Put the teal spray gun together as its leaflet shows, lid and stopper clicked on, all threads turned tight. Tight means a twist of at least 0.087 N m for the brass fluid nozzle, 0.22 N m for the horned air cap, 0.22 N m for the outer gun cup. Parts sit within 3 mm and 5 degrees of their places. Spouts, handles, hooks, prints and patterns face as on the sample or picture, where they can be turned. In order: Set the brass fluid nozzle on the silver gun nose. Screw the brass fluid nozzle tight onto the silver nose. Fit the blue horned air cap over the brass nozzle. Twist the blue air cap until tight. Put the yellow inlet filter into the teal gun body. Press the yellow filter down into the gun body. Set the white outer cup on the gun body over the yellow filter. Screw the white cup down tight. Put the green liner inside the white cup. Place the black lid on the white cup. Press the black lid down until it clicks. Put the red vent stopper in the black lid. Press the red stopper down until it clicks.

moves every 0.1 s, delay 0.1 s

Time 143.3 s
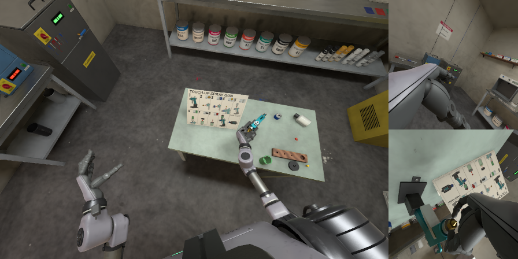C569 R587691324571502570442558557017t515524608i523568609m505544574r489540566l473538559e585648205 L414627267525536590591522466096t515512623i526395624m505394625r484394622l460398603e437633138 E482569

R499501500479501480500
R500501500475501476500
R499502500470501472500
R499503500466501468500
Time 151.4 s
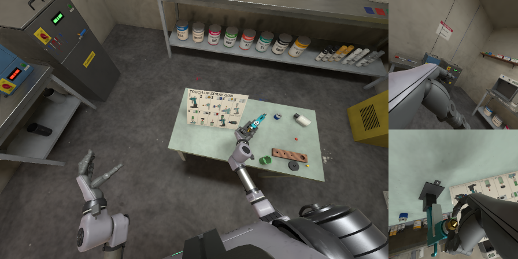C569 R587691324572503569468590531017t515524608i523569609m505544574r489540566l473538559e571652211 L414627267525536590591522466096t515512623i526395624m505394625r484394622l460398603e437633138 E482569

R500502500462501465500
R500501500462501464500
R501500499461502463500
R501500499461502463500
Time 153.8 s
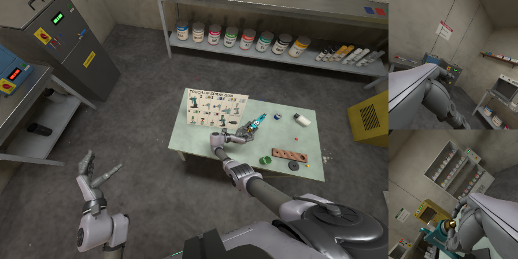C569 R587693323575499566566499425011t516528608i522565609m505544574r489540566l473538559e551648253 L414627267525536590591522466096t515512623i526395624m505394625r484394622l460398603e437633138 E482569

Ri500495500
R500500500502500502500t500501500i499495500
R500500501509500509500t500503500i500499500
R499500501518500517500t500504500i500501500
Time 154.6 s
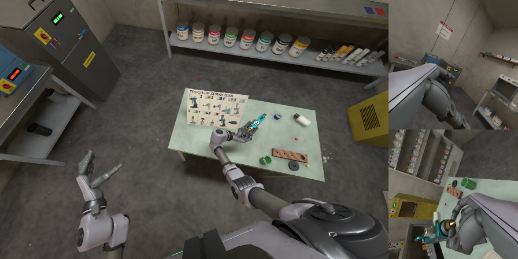C569 R587693324575502566543574449006t515530608i522559609m505544572r489540563l473538557e554652237 L414627267525536590591522466096t515512623i526395624m505394625r484394622l460398603e437633138 E482569

R499497501539500536500t501507498i499492497m500500497r500500497
R500497501539500536500m500500497r500500497l500500498
R500497501538500535500m500500497l500500498
R501496500538500534500t502507497i499492496m500500497r500500497l500500498
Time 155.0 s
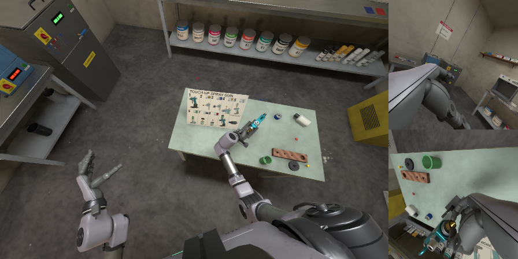C569 R586692324574504567499600496006t514531608i522559610m505544568r489540560l473538555e562653220 L414627267525536590591522466096t515512623i526395624m505394625r484394622l460398603e437633138 E482569

R502496500537500533500
R502497500534500530500m500500497r500501497l500501498
R503497500529500526500m500500497l500501498
R503498500523499521500t502506498i499491495m500500497l500501498
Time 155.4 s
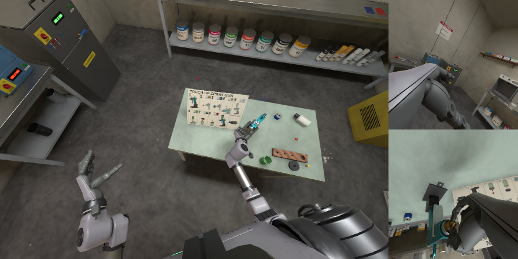C569 R586691324573504568452574547005t515532608i522561611m505544564r488541557l473539552e576650207 L414627267525536590591522466096t515512623i526395624m505394625r484394622l460398603e437633138 E482569

R503498500521499518500t502505498m500501498r500501499
R503498500520500516500l500501499
R503499499519500517500r500501499
R503500499519499517500r500501499l500501499
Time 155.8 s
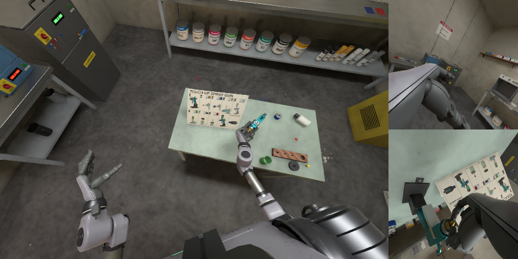C569 R586691324573504569438547563005t516532608i522561611m505545563r488542556l472540551e589647206 L414627267525536590591522466096t515512623i526395624m505394625r484394622l460398603e437633138 E482569

R503500499520499516500
R503500499520500517500
R504500499523500520500
R504500499528500524500
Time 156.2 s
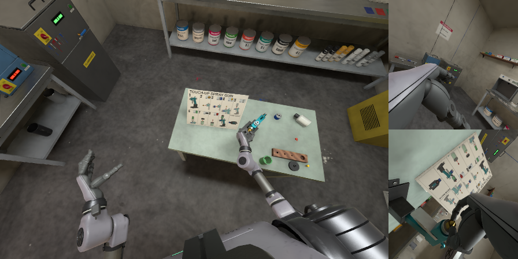C569 R587690323572502570430498572005t516532608i522561611m505545563r488543555l472540551e595645208 L414627267525536590591522466096t515512623i526395624m505394625r484394622l460398603e437633137 E482569

R504501499531500527500
R504501499535500531500
R504502499538500534500
R503502499539500535500
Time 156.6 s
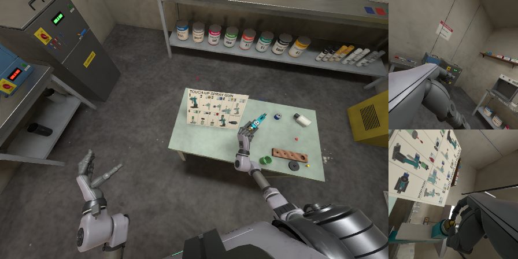C569 R587691323571500570444439557005t516532607i522561610m505545563r488543555l472540551e588649219 L414627267525536590591522466096t515512623i526395624m505394625r484394622l460398603e437633138 E482569

R503502499536500532500
R502502499530501526500
R501501500522501519500
R501501500512501510500
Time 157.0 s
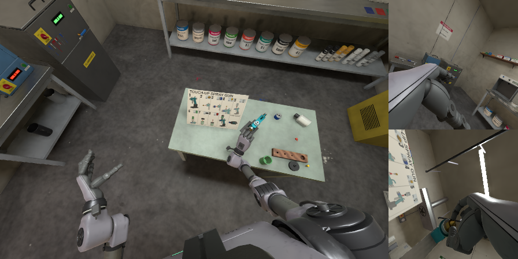C569 R588691323571498570479404518006t516532607i522560610m505545563r488543555l472540551e574652238 L414627267525536590591522466096t515512623i526395624m505394625r484394622l460398603e437633138 E482569

hold
hold
hold
Rt500502500i499495498
Rt500499500i500499500
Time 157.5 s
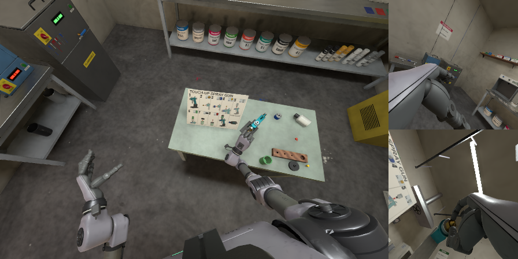C569 R588691323572498570481403517007t515531607i522562611m505545563r488543555l472540551e573651240 L414627267525536590591522466096t515512623i526395624m505394625r484394622l460398603e437633138 E482569

Ri500501500
Rt500499500
Rt500499500i500501500
R501500500499500498500t500498500i500501500
R501499500491500492500t500494500i501506499m500500501r500500501l500500501
R500499501482500483500t500493501i501508499m500499505r500499505l500499504
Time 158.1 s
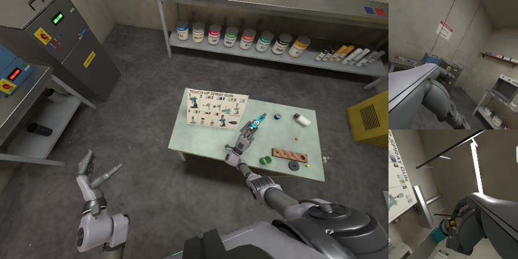C569 R588691323572498570476406522011t515529607i522564610m505545563r488543556l472540551e575652237 L414627268525536590591522466096t515512623i526395624m505394625r484394622l460398603e437633138 E482569

R500499500472500474500t500496501i501506499m500500506
R499499501466500468500i500502500m500500506r500499505l500499504
R499498500462499465500i500499500m500500506r500499505l500499504
R498498500462499465500m500499505r500499505l500499504
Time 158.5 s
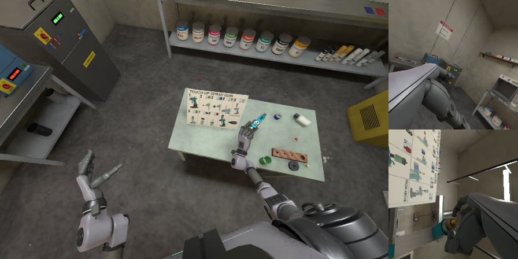C569 R588691323572500569442445560017t515525608i523570610m505544571r489541562l473539556e588649218 L414627267526536590591522466096t515512623i526395624m505394625r484394622l460398603e437633138 E482569

R498499501464498466500r500499504l500499503
R498499501465498468500l500499502
R498499501470499472500
R498500500474499476500
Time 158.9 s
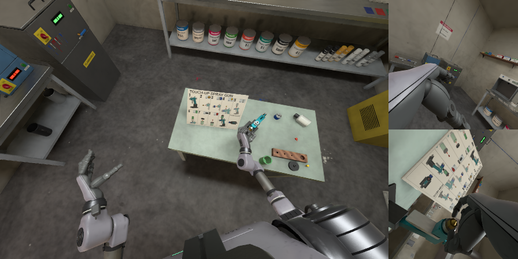C569 R587691324572502570431511571016t515525608i523569609m505543574r489540566l473537559e595645209 L414627267525536590591522466096t515512623i526395624m505394625r484394622l460398603e437633138 E482569

R499500500477499478500
R499500501479500480500
R499500501480500481500
R499500501480500481500
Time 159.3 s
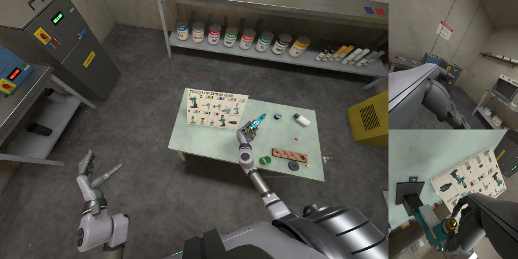C569 R587691324572503570440553560016t515525608i523569609m505543574r489540566l473537559e588647206 L414627267525536590591522466096t515512623i526395624m505394625r484394622l460398603e437633138 E482569

R501501500480500481500
R500502500478501479500
R500502500473501475500
R498502501469500472500
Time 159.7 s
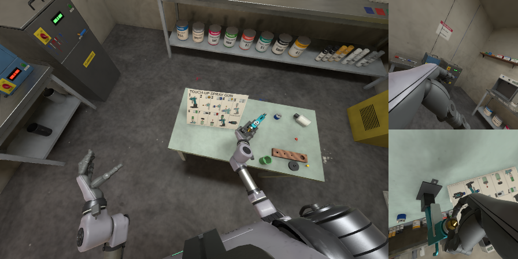C569 R587691324572503569462585536016t515525608i523569609m505543574r489540566l473537559e575651209 L414627267525536590591522466096t515512623i526395624m505394625r484394622l460398603e437633138 E482569

R499502500466500468500
R501502499463501466500
R501501499462502465500
R501501500462501464500
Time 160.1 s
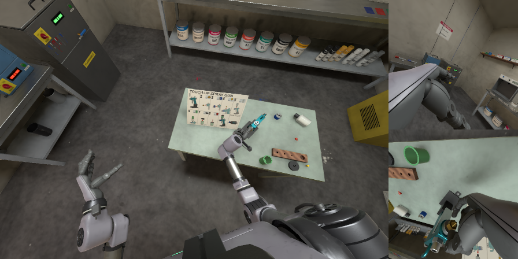C569 R587692324574504568509598484016t515525608i523569609m505543574r489540566l473537559e561653223 L414627267525536590591522466096t515512623i526395624m505394625r484394622l460398603e437633138 E482569

R501501499461501463500
R501500499461501463500
R501499499463501464500
R501499499464501465500
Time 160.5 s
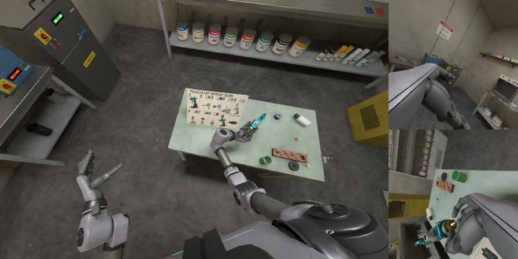C569 R587693323575501566557547433016t515525608i523569609m505543574r489540566l473537559e554652240 L414627267525536590591522466096t515512623i526395624m505394625r484394622l460398603e437633138 E482569

R501499499469501470500
R501499500477500478500
R501500500486500488500
hold
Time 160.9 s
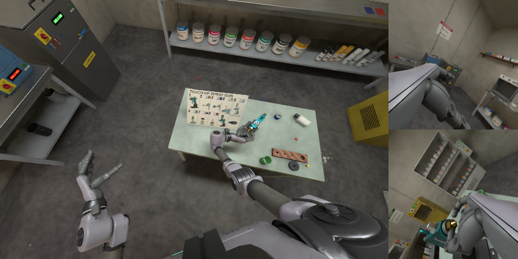C569 R588692323576500565565509425016t515525608i523569609m505543574r489540566l473537559e551649251 L414627267525536590591522466096t515512623i526395624m505394625r484394622l460398603e437633138 E482569

R500500500
hold
Rt500501500i500499500
Rt500504500i499495500
hold
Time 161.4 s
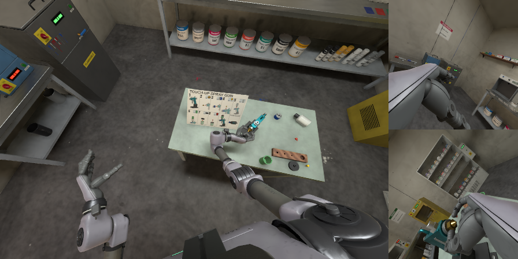C569 R588692323576500565565509424014t515526608i523567610m505543574r489540566l473537559e551649251 L414627267525536590591522466096t515512623i526395624m505394625r484394622l460398603e437633138 E482569

Ri499495500
Rt500502500i499495500
Ri499495500
R500500500501500501500t500502500i500495500
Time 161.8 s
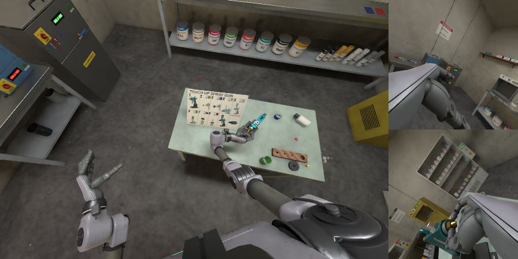C569 R588692323576500565565509424008t515529609i522561610m505543574r489540566l473537559e551649251 L414627267525536590591522466096t515512623i526395624m505394625r484394622l460398603e437633138 E482569

R500500500508500507500t500500499i500499499
R500500501518500516500t501503498i500497497m500500498r500500498l500500498
R499500501528500526500t501506497i500494496m500500497r500500497
R499500501535500533500m500500497r500500497l500500497
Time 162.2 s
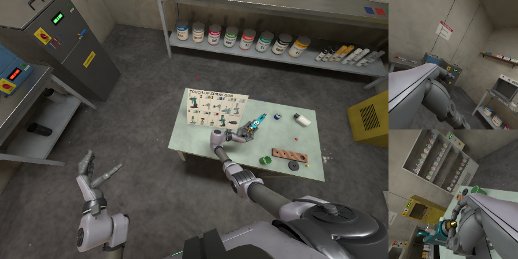C569 R588692324576501565556550434006t515530607i522559609m505544571r489540564l473537558e553651243 L414627267525536590591522466096t515512623i526395624m505394625r484394622l460398603e437633138 E482569

R499499500538500536500t501507498i499493497m500500497r500500497
R499499500540500537500m500500497r500500497l500500498
R499499500539500536500m500500497r500500497l500500498
R499498500540500537500t502507498m500500497r500500497l500500498
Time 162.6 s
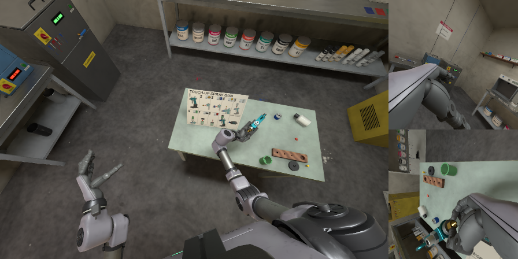C569 R587692324575504566519595474006t515530608i522559609m505544568r489540561l473537555e559653226 L414627267525536590591522466096t515512623i526395624m505394625r484394622l460398603e437633138 E482569

R500498500540500536500i499493497m500500497r500501497l500501498
R500498500539499535500
R501498499534499531500m500500497r500501498l500501498
R502498499529499526500
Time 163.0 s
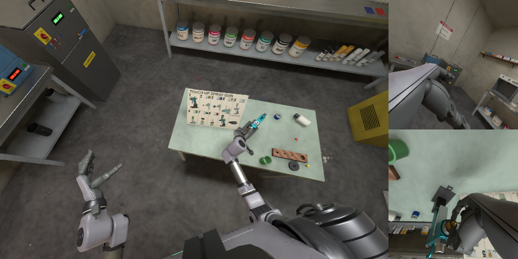C569 R587692324573504568467590530005t515531608i522560610m505544565r488541557l473538553e572651210 L414627267525536590591522466096t515512623i526395624m505394625r484394622l460398603e437633138 E482569

R502498500526500522500
R502498500523499520500i499491496m500501499r500501499l500501499
R502499499520499518500
R502499499519499517500r500501499l500501499
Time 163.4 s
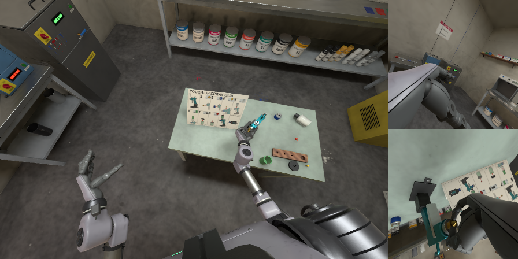C569 R587691324572503569443559557005t515532608i522561610m505544563r488542556l472539552e585648206 L414627267525536590591522466096t515512623i526395624m505394625r484394622l460398603e437633138 E482569

R502499500519499516500i499490495l500501499
R502500499520499517500
R502500499521500519500
R502500499522500520500
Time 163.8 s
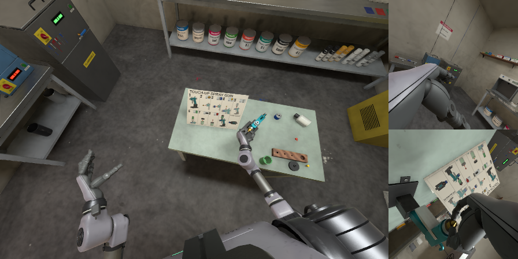C569 R587691324571502570431522569006t515532608i522560610m505545563r488543556l472540551e595645208 L414627267525536590591522466096t515512623i526395624m505394625r484394622l460398603e437633138 E482569

R502500499524500521500
R503500499530500527500
R503500499536499532500
R502500498532499527500
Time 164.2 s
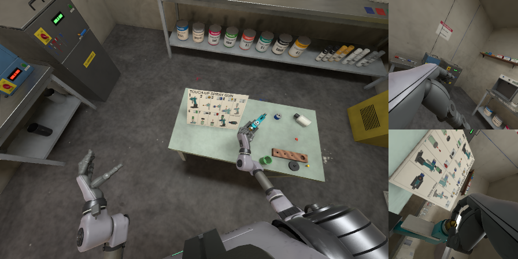C569 R588691324571500571434463566006t515531608i522560610m505545563r488543556l472540551e592647215 L414627267525536590591522466096t515512623i526395624m505394625r484394622l460398603e437633138 E482569

R502500498525500521500
R501500499514500512500
hold
hold
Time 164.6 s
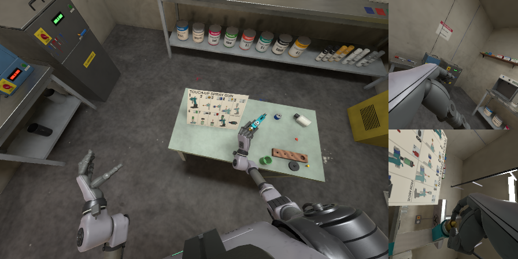C569 R587691324570498571444437554006t513531608i522560610m505545563r488543556l472540551e587650221 L414627267525536590591522466096t515512623i526395624m505394625r484394622l460398603e437633137 E482569

hold
Rt502503499i499495498
Rt500501500i500499500
R502500499t500499500i500501500
hold
Rt500498500i500501500
R501499500499501498500t500498500i500501500
R501499500492500492500t500495500i500505499m500500501
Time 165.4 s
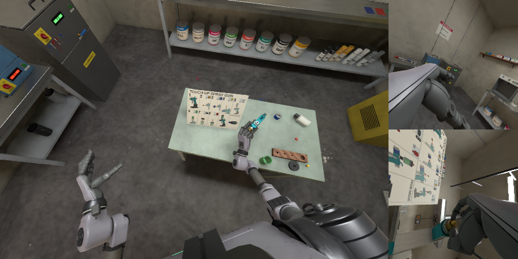C569 R588691324571498570443440556010t513529608i522562611m505545563r488543556l472540551e587650221 L414627267525536590591522466096t515512623i526395624m505394625r484394622l460398603e437633138 E482569

R501500500484500485500t502494501i501509499m500499505r500498505l500499504
R500500500475500476500t502496500i501507499m500500506r500497506
R499500501468500470500i500502500m500500506r500498508l500499504
R499500500468500471500t501500500m500500506l500499504
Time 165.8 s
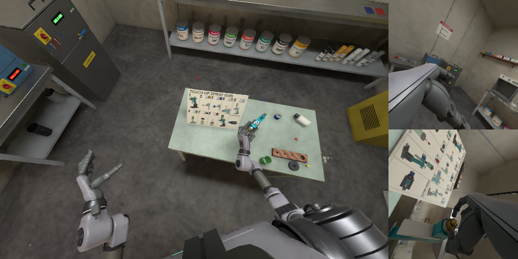C569 R588691324571499570431481570018t514524608i523570610m505544569r489540562l473539555e594646212 L414627267525536590591522466096t515512623i526395624m505394625r484394622l460398603e437633138 E482569

R498500500471499474500t501500500i500499500m500499505r500500504l500499504
R498500501474499476500l500499504
R499500501477500478500
R499500500480500481500
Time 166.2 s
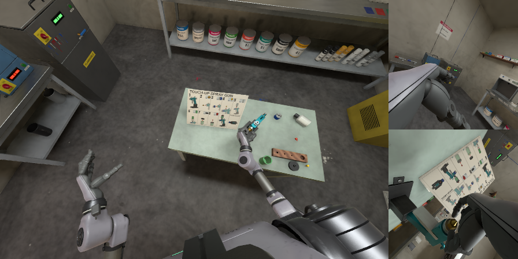C569 R587691324571502570435539565017t515524608i523569610m505543574r489540566l473538559e594645207 L414627267525536590591522466096t515512623i526395624m505394625r484394622l460398603e437633138 E482569

R500500500481500482500
R500500501481500481500
R500501501480501480500
R500501500478501479500
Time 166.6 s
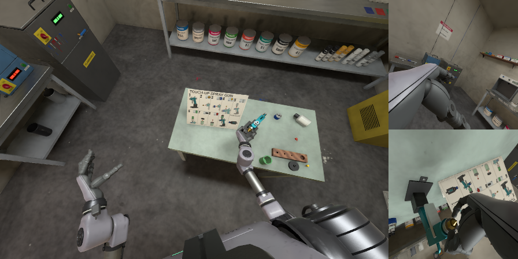C569 R587691324571502570448569551017t515524608i523569610m505543574r489540566l473538560e582649206 L414627267525536590591522466096t515512623i526395624m505394625r484394622l460398603e437633138 E482569

R499501499476501478500
R499502500471501473500
R500503500467501470500
R500502500470501473500
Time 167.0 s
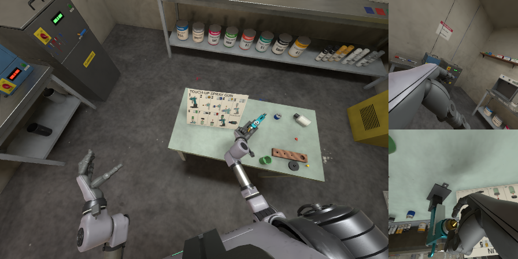C569 R587692324572503569481597515017t515524608i523569610m505543574r489540566l473538560e568652214 L414627267525536590591522466096t515512623i526395624m505394625r484394622l460398603e437633138 E482569

R500500499478501480500
R500500499488501488500
hold
R501500499499501499500
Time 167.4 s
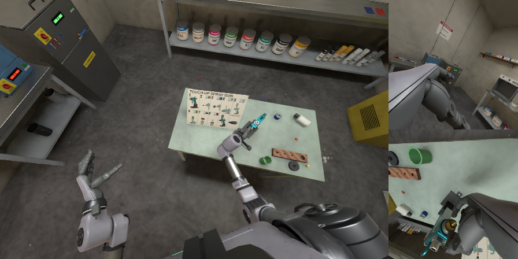C569 R587692324573503568500600495017t515524608i523569610m505543574r489540566l473538560e563653219 L414627267525536590591522466096t515512623i526395624m505394625r484394622l460398603e437633138 E482569

hold
hold
Rt500501500i500498500
Rt500504500i499495500
hold
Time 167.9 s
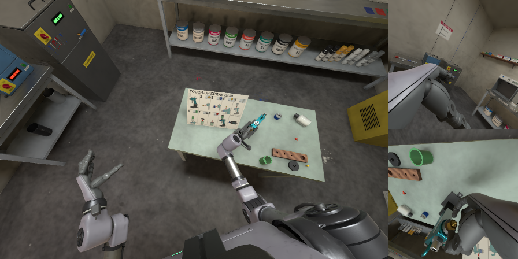C569 R587692324574503568501600494013t515526609i523565610m505543574r489540566l473538560e563653220 L414627267525536590591522466096t515512623i526395624m505394625r484394622l460398603e437633138 E482569

Rt500504500i499495500
Ri499495500
R500500500501500501500i499495500
R500500500505500505500t500502500i499495500
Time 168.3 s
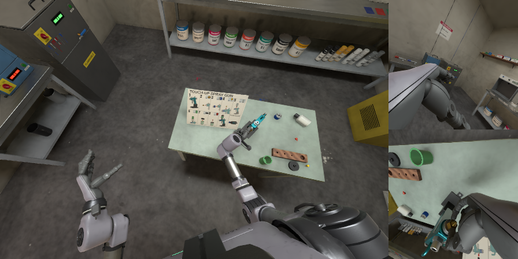C569 R587692324574504568499600496007t515529609i522561610m505543574r489540566l473538560e563653219 L414627267525536590591522466096t515512623i526395624m505394625r484394622l460398603e437633138 E482569

R500500501510500509500t500503500i500500499
R501499501514500513500t500500499i500498499
R500499500517500516500t501505497i499493496m500500499r500500499l500500499
R500499500519500518500t502510495i499488493m500500497r500500497l500500497
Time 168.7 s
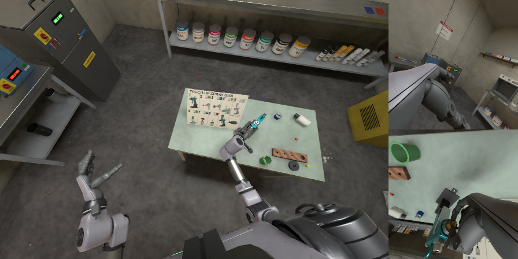C569 R587692324573504568482597515007t514530608i522560610m505543574r489540566l473538559e568653214 L414627267525536590591522466096t515512623i526395624m505394625r484394622l460398603e437633138 E482569

R500499501519500517500t503514494i499485491
R500498501516499514500i499485491m500500497r500500497l500500498
R499498501512499511500m500500497r500500497l500500498
R499498502507500507500t508514494m500500497l500500498
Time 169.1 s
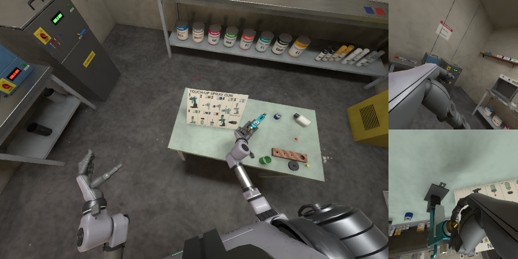C569 R587692324572504569461584537006t510531608i522560610m505543569r489540561l473538556e575651208 L414627267525536590591521466096t515512623i526395624m505394625r484394622l460398603e437633138 E482569

Rm500500497r500500497l500500498
hold
Rm500500497r500501497l500501498
Rt506510496i499488493
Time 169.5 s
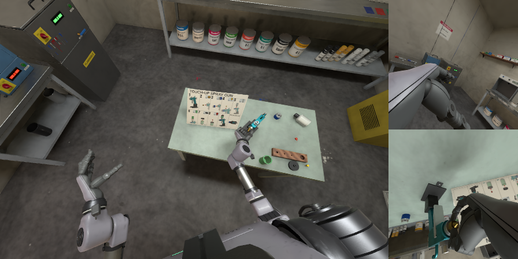C569 R587692324572504569459583538006t512531608i522560610m505543566r488541558l473539553e576650208 L414627267525536590591522466096t515512623i526395624m505394625r484394622l460398603e437633138 E482569

Rt502504499i500496498m500500501r500500501l500499500
Rt499500500i500501500l500499501
Rt499499500
Ri500501500
Rt500498500i500501500
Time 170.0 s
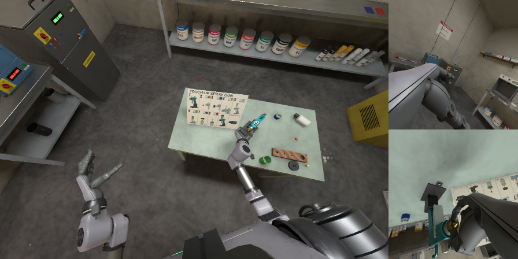C569 R587692324572504569459583538008t511530608i522561610m505543567r489540559l473538554e576650208 L414627267525536590591522466096t515512623i526395624m505394625r484394622l460398603e437633138 E482569

Rt500496500i500503500
Rt501493500i501508499m500500502r500500502l500500502
R499500500t503495501i501509499m500500504r500500504l500500504
R496501495500500500500t503498500i500505499m500500505r500500505l500500504
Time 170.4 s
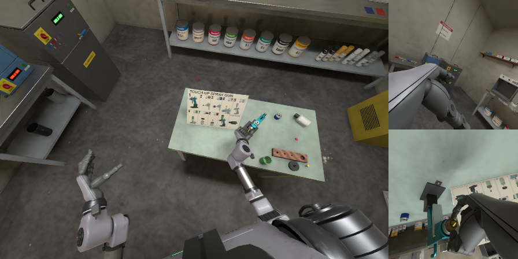C569 R587691324572504569459583538016t512524608i523567610m505543568r489540560l473538555e575651208 L414627267525536590591522466096t515512623i526395624m505394625r484394622l460398603e437633138 E482569

R491500490t502501500i500501500m500500504r500500504l500500503
R486500486t501501500i500498500m500500503
R483500484r500500502
R484500485t501500500
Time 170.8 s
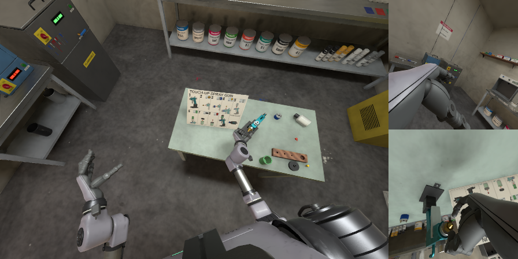C569 R582691320572504569459583538017t515524608i523569610m505543573r489540565l473538559e570650203 L414627267525536590591522466096t515512623i526395624m505394625r484394622l460398603e437633138 E482569

R488500489
R494500494
hold
hold
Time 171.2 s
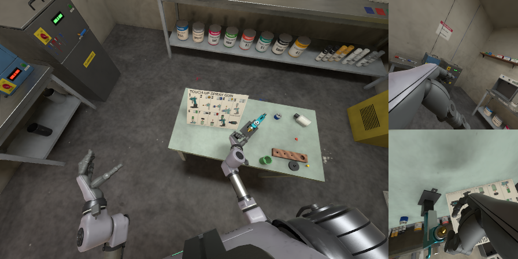C569 R578691315572504569459583538017t515524608i523569610m505543574r489540566l473538559e567650200 L414627267525536590591522466096t515512623i526395624m505394625r484394622l460398603e437633138 E482569

hold
Rt500500501i500501502
Rt500494508i501508510
Rt499482515i501522516
Rt500473514i502528512
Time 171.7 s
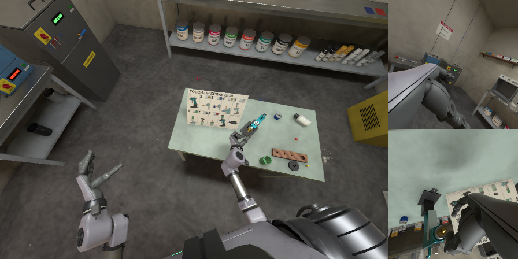C569 R578691316572504569459583538029t515517617i524580621m505543574r489540566l473538559e567650200 L414627267525536590591522466096t515512623i526395624m505394625r484394622l460398603e437633138 E482569

Rt500472506i502523504
Ri501513499
Rt500491499
Rt500496499
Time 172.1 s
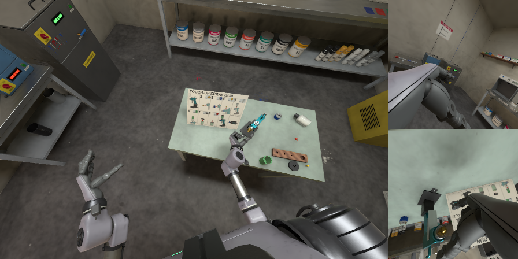C569 R578691316572504569459583538069t515489623i526604625m505543574r489540566l473538559e567650200 L414627267525536590591522466096t515512623i526395624m505394625r484394622l460398603e437633138 E482569

Ri500501500
hold
R498500498501501501500t500505502i499494501
R495500494501503503500t500509502i499490501
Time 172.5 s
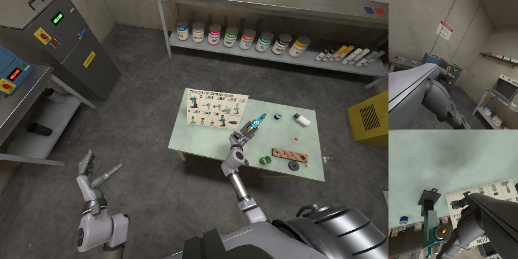C569 R578691315573504569459583539069t515488623i526602625m505543574r489540566l473538559e567649200 L414627267525536590591522466096t515512623i526395624m505394625r484394622l460398603e437633138 E482569

R496501488501507509500t500511501i499489500
R503503484502513517500t500512500
R513506483503518522500i499494499
R522508486503520525500i499493500
